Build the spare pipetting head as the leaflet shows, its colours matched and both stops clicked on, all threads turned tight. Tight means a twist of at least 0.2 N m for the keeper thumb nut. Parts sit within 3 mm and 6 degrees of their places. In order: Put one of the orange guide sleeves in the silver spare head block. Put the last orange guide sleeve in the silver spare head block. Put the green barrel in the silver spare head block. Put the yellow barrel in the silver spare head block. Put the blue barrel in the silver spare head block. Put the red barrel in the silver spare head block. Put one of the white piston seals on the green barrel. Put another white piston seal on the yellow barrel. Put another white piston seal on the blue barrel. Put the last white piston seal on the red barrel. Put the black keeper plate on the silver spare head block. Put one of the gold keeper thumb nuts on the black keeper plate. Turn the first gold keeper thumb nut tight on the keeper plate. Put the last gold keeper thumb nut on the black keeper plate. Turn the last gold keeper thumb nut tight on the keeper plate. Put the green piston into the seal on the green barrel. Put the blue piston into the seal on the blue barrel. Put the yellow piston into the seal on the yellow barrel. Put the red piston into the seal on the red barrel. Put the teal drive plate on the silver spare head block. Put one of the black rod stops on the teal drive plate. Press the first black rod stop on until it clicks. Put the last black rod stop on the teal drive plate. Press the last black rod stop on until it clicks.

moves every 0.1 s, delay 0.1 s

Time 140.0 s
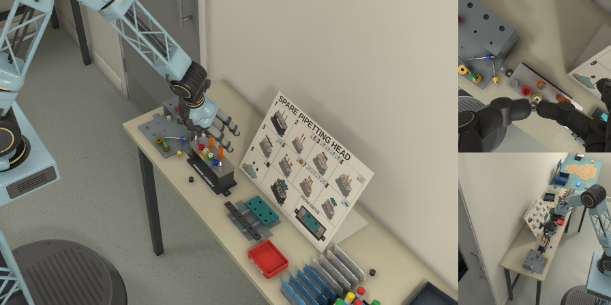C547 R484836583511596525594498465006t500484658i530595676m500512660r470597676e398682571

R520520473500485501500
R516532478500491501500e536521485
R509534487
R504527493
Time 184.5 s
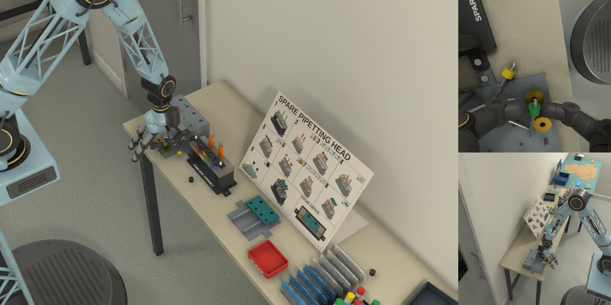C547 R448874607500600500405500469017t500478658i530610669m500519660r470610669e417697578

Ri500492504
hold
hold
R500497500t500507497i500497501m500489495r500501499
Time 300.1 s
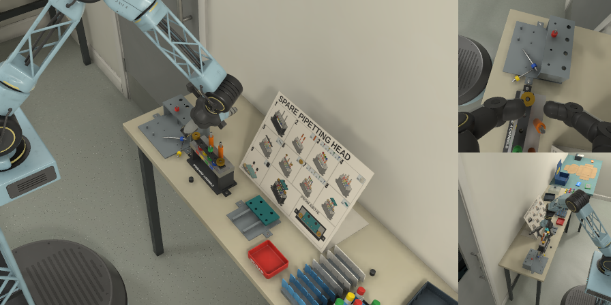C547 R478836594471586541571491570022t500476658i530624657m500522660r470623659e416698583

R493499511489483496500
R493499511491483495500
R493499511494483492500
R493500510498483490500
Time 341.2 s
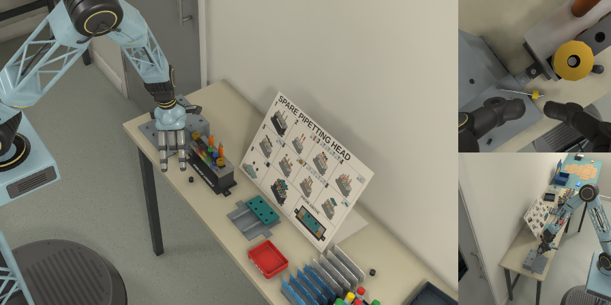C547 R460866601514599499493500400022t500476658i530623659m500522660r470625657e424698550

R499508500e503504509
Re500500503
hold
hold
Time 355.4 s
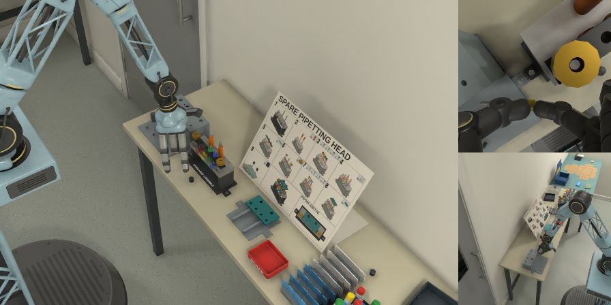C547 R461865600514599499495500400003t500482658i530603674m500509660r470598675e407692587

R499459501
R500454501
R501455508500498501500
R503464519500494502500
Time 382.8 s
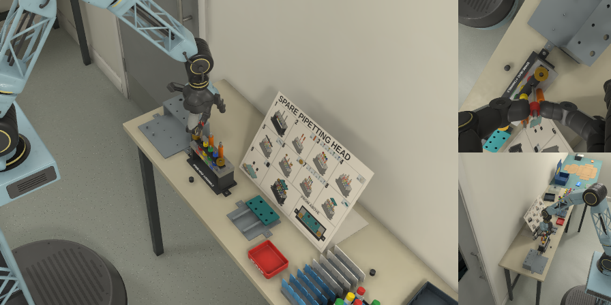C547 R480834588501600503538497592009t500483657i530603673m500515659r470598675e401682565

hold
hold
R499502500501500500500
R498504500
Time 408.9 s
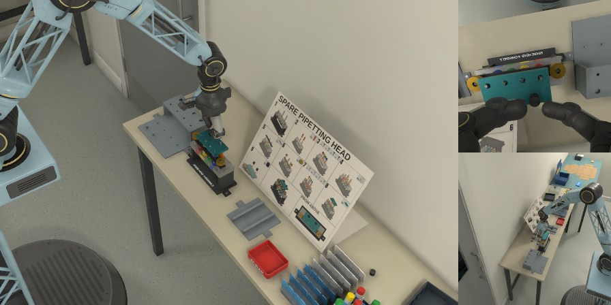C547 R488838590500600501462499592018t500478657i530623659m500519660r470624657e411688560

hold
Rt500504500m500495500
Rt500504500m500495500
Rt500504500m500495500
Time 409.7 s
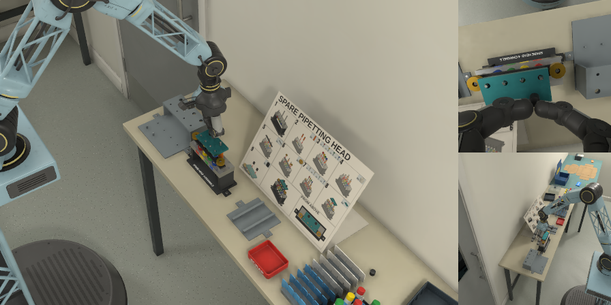C547 R488838590500600501462499592000t500486659i530622660m500509660r470622659e411688560

Rt500504497i500502498m500493496r500502498
R500501500t500502498i500497503m500495498r500497503
R500502500i500496503r500496503
R500505500i500496503m500496498r500496503
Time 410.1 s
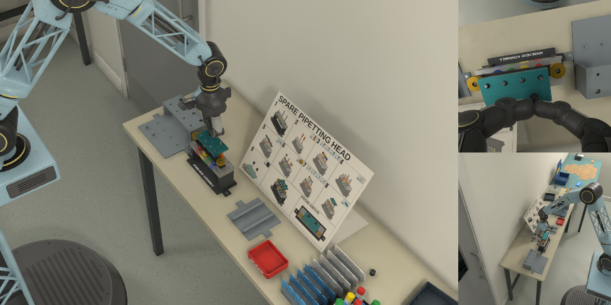C547 R488838590500600501462499592000t500488658i530620661m500508660r470620661e411688560

R499507500
R499510500t500508496i500496503m500487493r500496503
R500513500499499500500t500513492i500494504m500479486r500494504
R500515500t500516491i500492506m500475483r500492506
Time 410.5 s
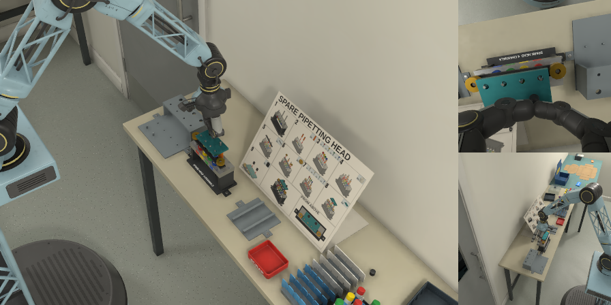C547 R488839590500600501462499592000t500489656i530616664m500507658r470616664e412688561

R500516499i500492505r500492505
R499515499i500492505m500475486r500492505
Ri500493504r500493504
R499511499i500492504r500492504
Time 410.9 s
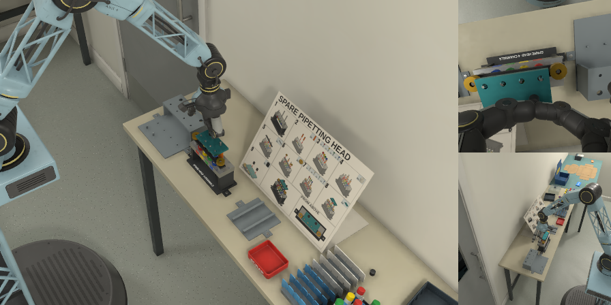C547 R488840590501600500461500592000t500490654i530606671m500507656r470606671e412689561

R499507499i500493504r500493504
R499503499t500514493i500494503r500494503
R499501499i500494502r500494503
R499501499i500496501r500496501
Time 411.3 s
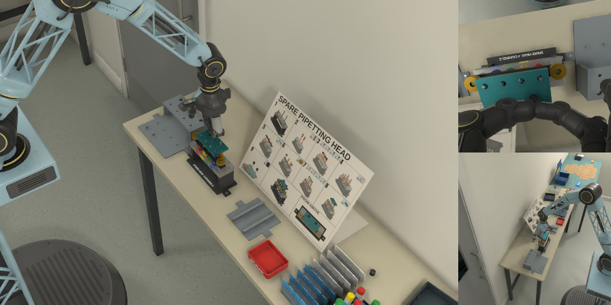C547 R488839590500600500461500592000t500490655i530598675m500506658r470598675e412689561

Ri500497501r500497501
Rm500476484
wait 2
R500500499t500512492i500503499m500479486r500503499
R500498499t500503497i500513493m500492494r500514493
Rt500492501i500519489m500507500r500517491
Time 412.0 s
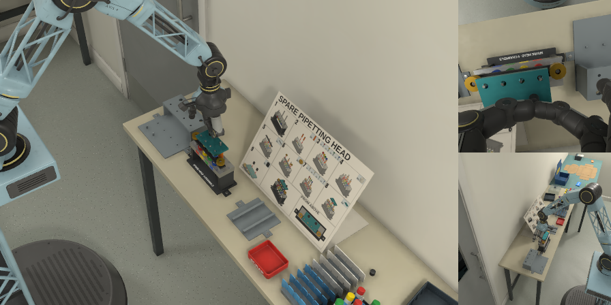C547 R488839590500600500461500592000t500490656i530596676m500506658r470596675e411688561

Rt500489502i500522486m500513502r500521487
R499501500i500520486r500516489
R500502500r500512490
R500504500r500507494
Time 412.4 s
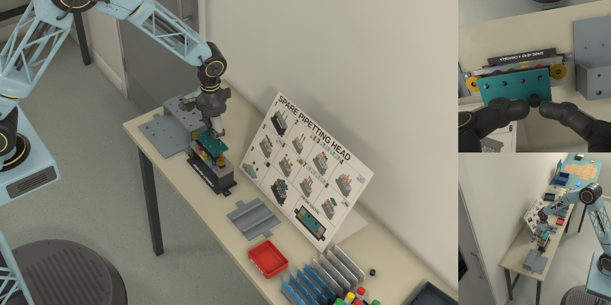C547 R488839590500600500461500592013t500480658i530621660m500517660r470619662e411688561

R500506500m500502500r500505496
R499506500
R499505500
R500503500
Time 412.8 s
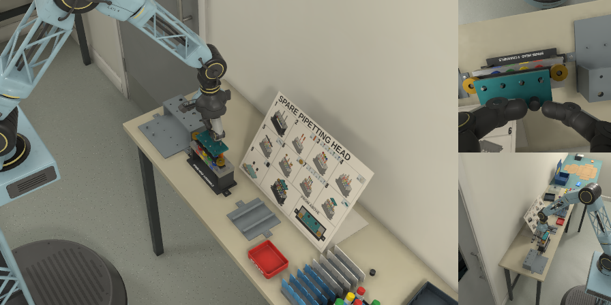C547 R488841590500600500461500592018t500478658i530624657m500519660r470623659e412689561

hold
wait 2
Rt500504500m500497500
Rt500506500m500495500
hold
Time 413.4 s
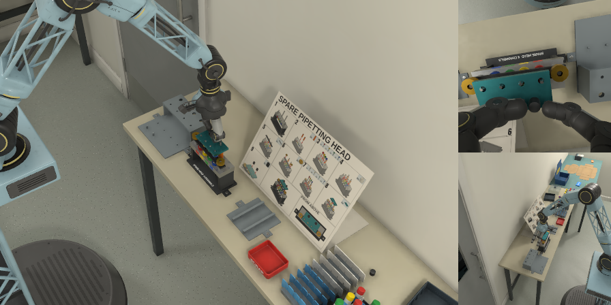C547 R488841590500600500461500592017t500479658i530624657m500519660r470623658e413689561

Rt500500499m500495500
Rt500500498m500498498r500501499
Rt500502498i500495504m500495497r500498501
Rt500505497i500493506m500493495r500494505
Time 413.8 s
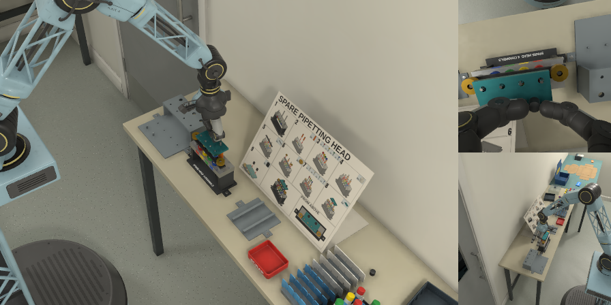C547 R488841590500600500461500592013t500480658i530624657m500516660r470623659e413689561

Ri500493506m500494497r500491507
Rt500505498i500492506m500493497r500493505
Ri500492506r500495504
Ri500492506r500498501
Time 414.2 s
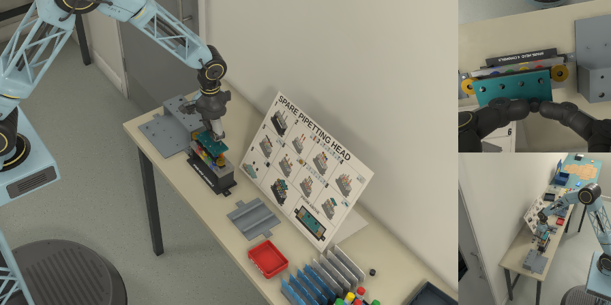C547 R488842590500600500461500592011t500482657i530615665m500516659r470609669e413689561

Ri500492505
Ri500492505
R500498500i500492505r500496502
Ri500492504r500494504
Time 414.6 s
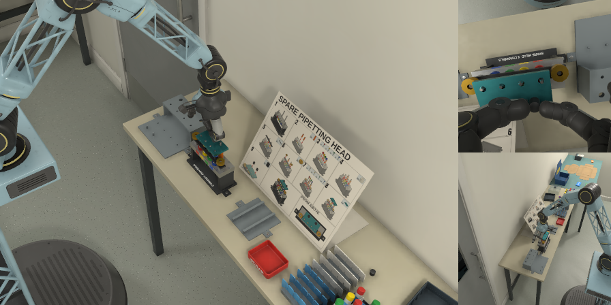C547 R488842590500600500461500592011t500482658i530606671m500516660r470608670e413689561

hold
Rt500505498m500492496r500495503
Ri500496502r500499500
hold
Rt500503498m500494497r500501499
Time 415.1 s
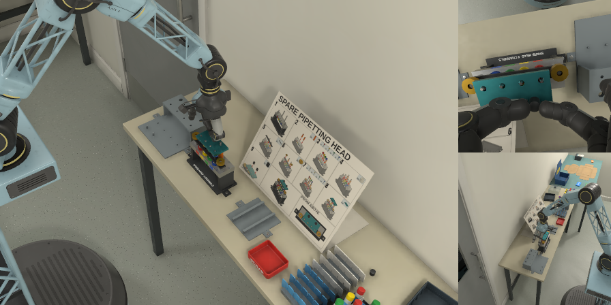C547 R488841590500600500461500592010t500482658i530598675m500516660r470601674e413689561

Rt500501499i500501499m500498499r500500501
Rt500499500i500503499m500501500
hold
Rt500499500m500501500
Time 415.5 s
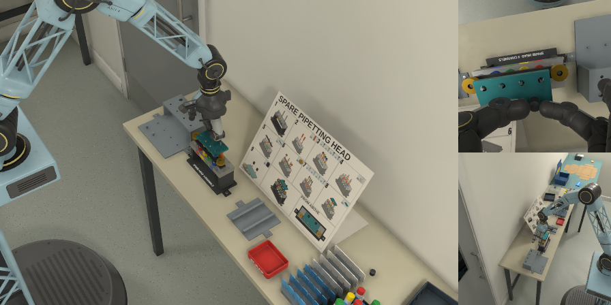C547 R488841590500600500461500592012t500482658i530597675m500516660r470603673e413689561

Rt500499500r500502499
Rt500497500i500499500m500503500
Rt500496500
Rt500497500r500500499
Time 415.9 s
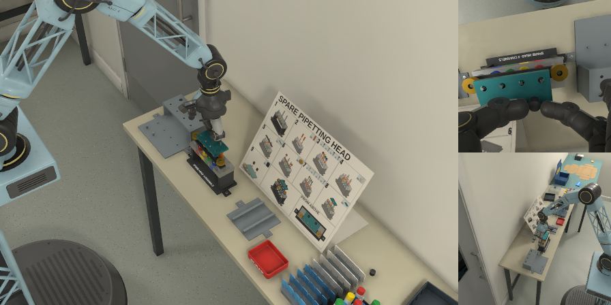C547 R488841590500600500461500592014t500480658i530599675m500518660r470603674e413689561

Rt500499500i500513492r500509494
R499499499i500516490r500510493
R497492499500498500500i500516490r500512492
R494484498500494500500i500514490r500507495
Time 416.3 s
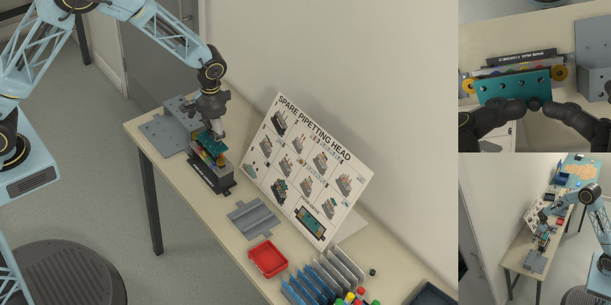C547 R488841590500600500461500592019t500478658i530607670m500520660r470610669e412689561

R490475497501489500500i500511492r500507495
R488471495501485500500i500509493r500505496
R486472494501483501500r500505496
R485477494500482501500r500507494
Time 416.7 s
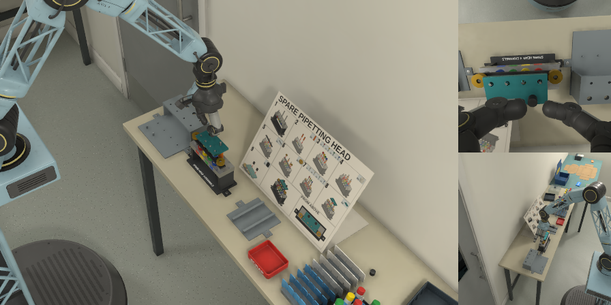C547 R484833589500600501449499586019t500478658i530622659m500520660r470617664e406684557

R485486495500481501500i500501499r500506494
R485493494500481501500
R485498494501481501500r500503497
R485500494501481501500r500505496
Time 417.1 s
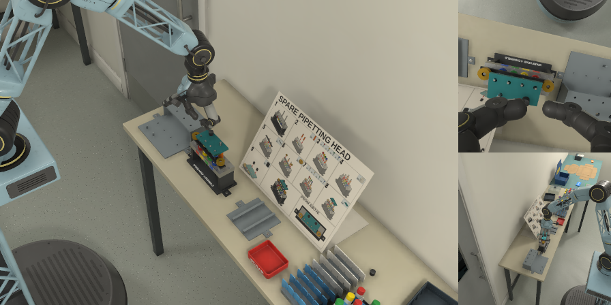C547 R478826587499600501428499570019t500478658i530624657m500520660r470621660e399680553

R485500494500482501500r500505496
R485501496500484501500
R489501497500488501500
R492501497500492501500
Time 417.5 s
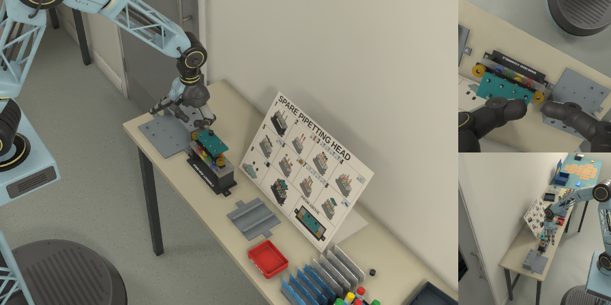C547 R472826585498600501413498550019t500478658i530624657m500520660r470624657e396678549

R496501498500496501500
hold
hold
hold
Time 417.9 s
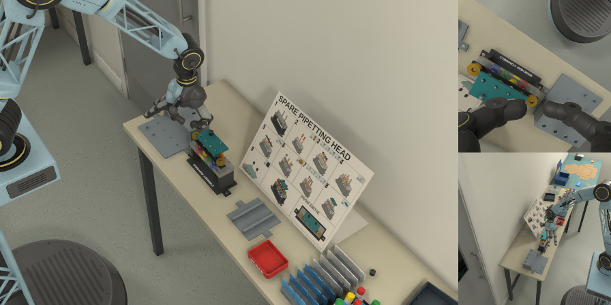C547 R470826584497600501410496543019t500478658i530624657m500520660r470624658e396678549

B500500498
B500500492
B500500484
B500500474
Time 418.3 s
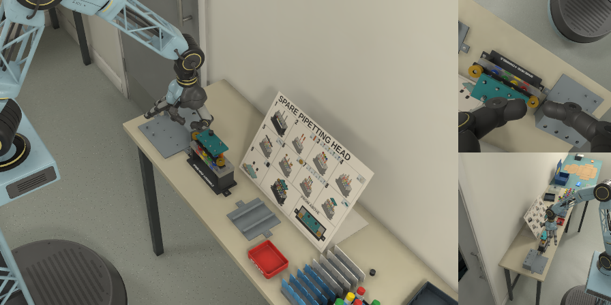C547 R470826582497600501410496544019t500478658i530624657m500520660r470624658e396678548

R500499499 B500500465
B500500456
R500500499 B500500449
R501500499 B500500442
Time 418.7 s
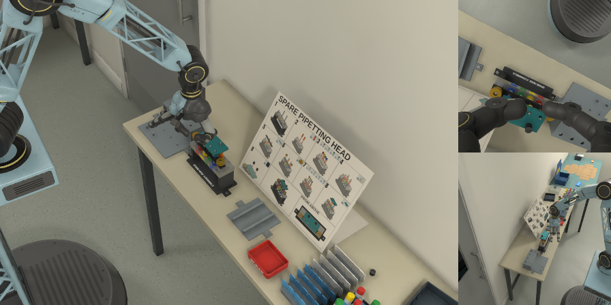C547 R474826567497600502415496553019t500478658i530624657m500520660r470624658e396678542

B500500435
R500500499 B500500429
B500500424
B500500421
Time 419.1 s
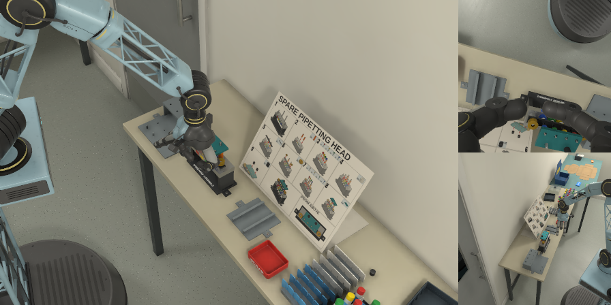C547 R477826540497600502426496568019t500478658i530624657m500520660r470624658e396678530

B500500418
B500500416
R500499499 B500500415
B500500415
